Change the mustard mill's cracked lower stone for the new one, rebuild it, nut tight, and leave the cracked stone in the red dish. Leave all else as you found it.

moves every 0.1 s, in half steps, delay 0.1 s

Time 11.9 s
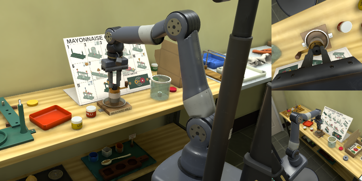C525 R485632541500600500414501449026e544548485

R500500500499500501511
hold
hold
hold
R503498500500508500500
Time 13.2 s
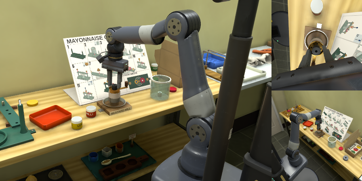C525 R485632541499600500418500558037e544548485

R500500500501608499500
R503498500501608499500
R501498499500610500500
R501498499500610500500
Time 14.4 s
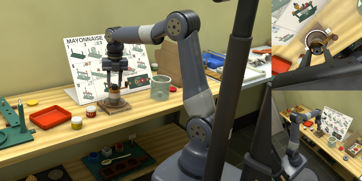C525 R485632541500600500600500505037e544548485

R500498500500608500500
R500498500500610500500
R501500499500610500500
R503500500500610500500
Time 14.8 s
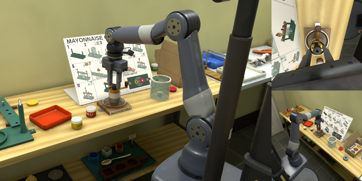C525 R485632541500600500573500431037e544548485

R503498500500610500500
R503498500500610500500
R501498499500608500500
R501500499500602500500
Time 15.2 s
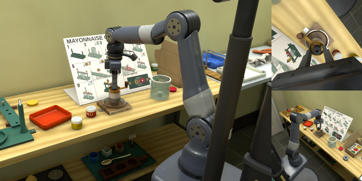C525 R485632541500600500499500400037e544548485

R500500500500564500500
hold
hold
R503498500500500500480
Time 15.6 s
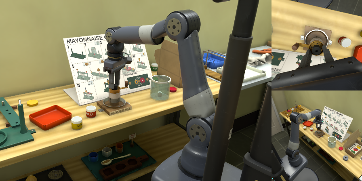C525 R485632541500600500452500412037e544548485

hold
hold
hold
R503498500500492500500
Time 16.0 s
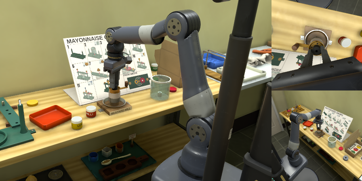C525 R485632541500600500451500413027e544548485

R503498500500454500500
R503498500500414500500
R503498500500394500500
R503498500501390501500
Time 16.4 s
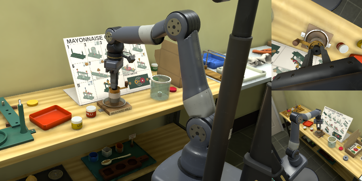C525 R485632541500600500483500401026e544548485

R501498501501390501500
R501498501501390501500
R503498503501388501500
R503498503501390501500
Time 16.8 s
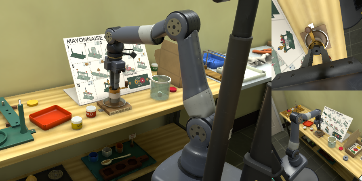C525 R485632540500600500560500420026e544548485

R501498504500390503500
R501498504500390503500
R500498503501390501500
R500498503501390501500
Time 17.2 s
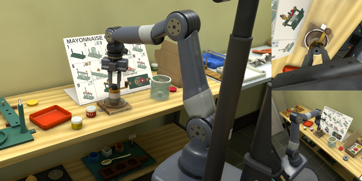C525 R485632540500600499599500490026e544548485

R500498503500390503500
R498498504500390503500
R498498504500390503500
R498498504500390503500
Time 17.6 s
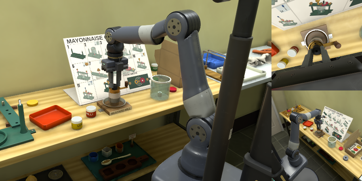C525 R485632540501600500575499566026e544548485

R497498503498390504500
R497498503498390504500
R497498503500390503500
R499498501499390501500
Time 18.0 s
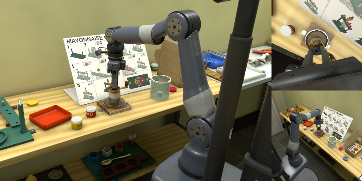C525 R485632541501600500503500600026e544548485

R497498500499390501500
R497498500499388501500
R497498500499388501500
R497498500499388501500
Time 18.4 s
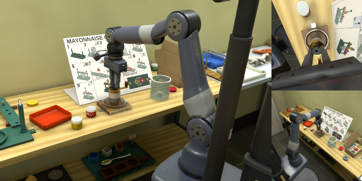C525 R485632541500600501429500570026e544548485

R499498499499390501500
R499498499499390501500
R499498499499388501500
R500498500499398501500
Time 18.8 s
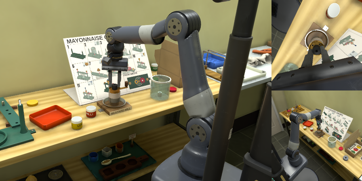C525 R485632541500600501400500495026e544548485

R501498499499436501500
hold
hold
hold
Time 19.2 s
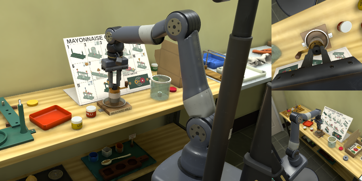C525 R485632541500600500414500449026e544548485

R501498499499500501511
hold
hold
hold
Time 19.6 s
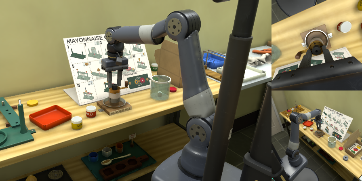C525 R485632541500600500414500448037e544548485

R500500500500524500500
R500500500500568500500
R503500500500600500500
R503498500499610499500
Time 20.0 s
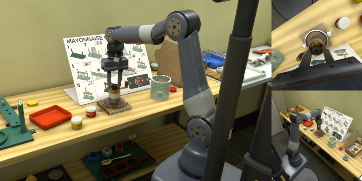C525 R485632541500600500405500469037e544548485

R501498499499608499500
R501500499500610500500
R503500500501608499500
R503498500500610500500
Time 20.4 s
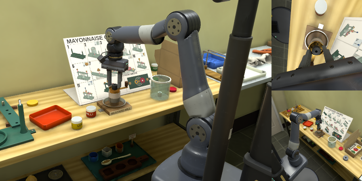C525 R485632541500600500413500549037e544548485

R500498500500608500500
R500498500499608499500
R501500499499610499500
R503500500500610500500
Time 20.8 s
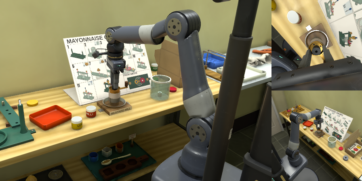C525 R485632541500600500476500597037e544548485

R503498500500610500500
R501498499500610500500
R501498499500610500500
R501500499500610500500
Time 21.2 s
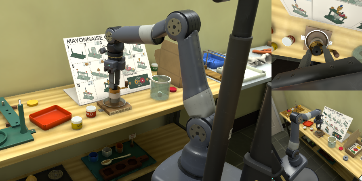C525 R485632541500600500555500584037e544548485

R501500501500610500500
R501498501499608499500
R503498500499610499500
R501500499500610500500
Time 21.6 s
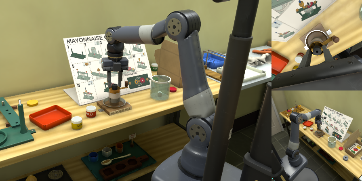C525 R485632541500600500599500517037e544548485

R501500499500610500500
R501498499500610500500
R503498500501610499500
R503498500501608499500
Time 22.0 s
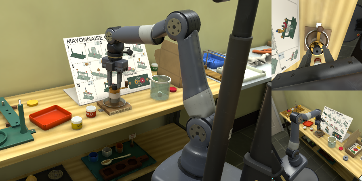C525 R485632541500600500585500447037e544548485

R500500500500608500500
R500500500500608500500
R501498499500610500500
R501498499500610500500
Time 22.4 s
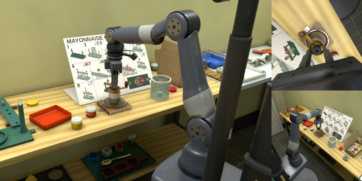C525 R485632541500600500509500400037e544548485

R503498500500586500500
R501500501500540500500
hold
R501498499
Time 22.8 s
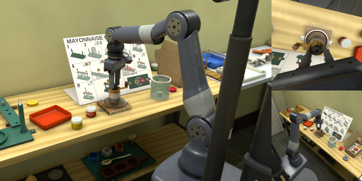C525 R485632541500600500452500412037e544548485

R501498499500500500480
hold
hold
hold
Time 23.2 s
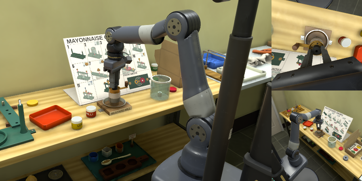C525 R485632541500600500451500413027e544548485

hold
hold
R503498500500474500500
R503498500500430500500
R503498500500402500500
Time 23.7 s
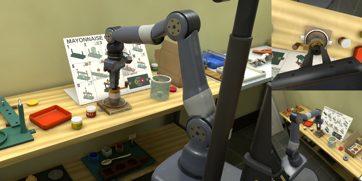C525 R485632541500600500458500409026e544548485

R503498500500394500500
R503498500500390503500
R501498501500390503500
R501498501500390500500
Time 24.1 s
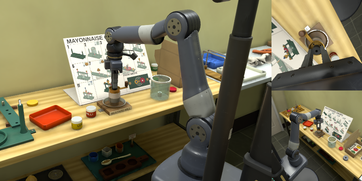C525 R485632540500600500533500406026e544548485

R501496501500392500500
R503496503501392501500
R501496504501390501500
R501496504501390501500
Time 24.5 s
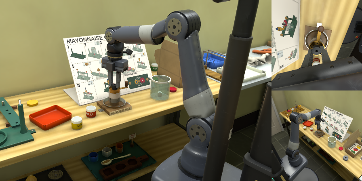C525 R485632540500600500592500460026e544548485

R500496503500392503500
R500496503500390503500
R500496503500390503500
R500496503500392503500
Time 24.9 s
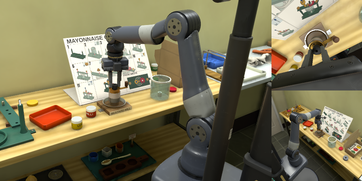C525 R485632540501600500591500541026e544548485

R498496504500390503500
R497494503500392503500
R497494503500390503500
R499494501498390504500
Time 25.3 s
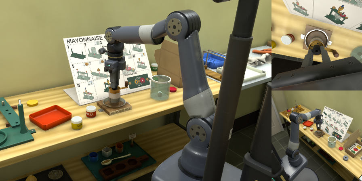C525 R485631540501600500533499594026e544548485

R499494501497390503500
R499494501499390501500
R497494500499390501500
R497494500499390501500
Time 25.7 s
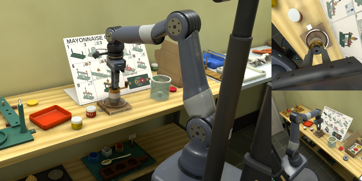C525 R485631541500600500453500588026e544548485

R497494500499390501500
R499492499499388501500
R499492499499390501500
R499492499499392501500
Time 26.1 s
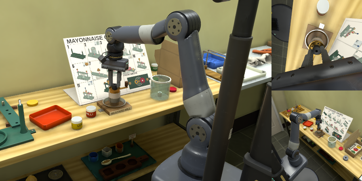C525 R485631541500600500403500525026e544548485

R500492500499392501500
R500492500500414503500
R501492499500458503500
hold
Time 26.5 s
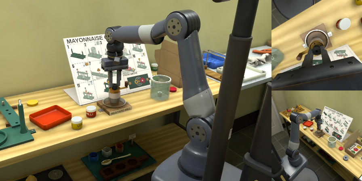C525 R485631541501600500412501452026e544548485

hold
R501498499500500500500
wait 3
R503498500500500500511
hold
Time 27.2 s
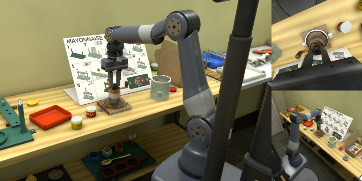C525 R485631541501600500414501448026e544548485

hold
hold
R501500499500504500500
R501498499499538501500
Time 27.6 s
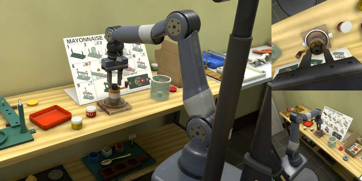C525 R485631541501600500414501448037e544548485

R501494499499580501500
R500494500500602500500
R500498500501608499500
R503500500500610500500
